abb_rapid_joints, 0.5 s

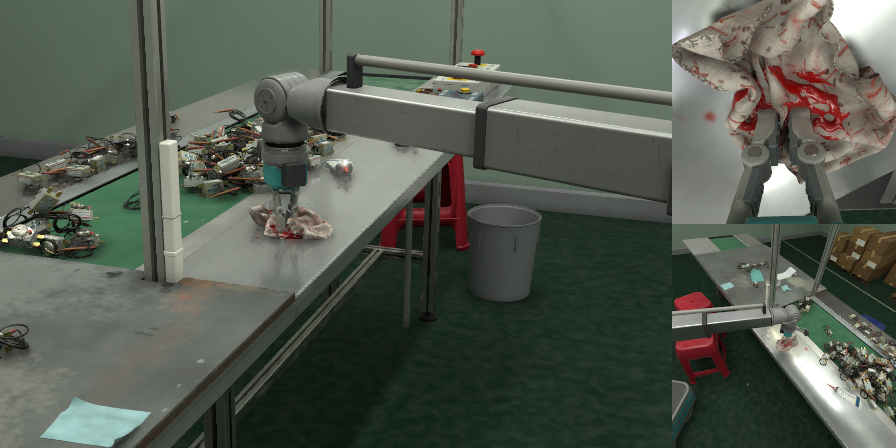R joints 65 226 226 0 -90 25, 437 -846 763, 0 0 -100, -100 0 0, 4. Torso joints 458. Camera 979 442 1217, -42 -86 -31, -90 44 1
MoveAbsJ [65.5,225.5,225.5,0.0,-90.2,24.6], vmax, fine, tool0;
g_MoveTo 3.9;
Set_torso [457.8];

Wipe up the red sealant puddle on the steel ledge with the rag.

MoveAbsJ [66.5,225.0,225.1,0.0,-90.2,23.6], vmax, fine, tool0;
g_MoveTo 5.5;
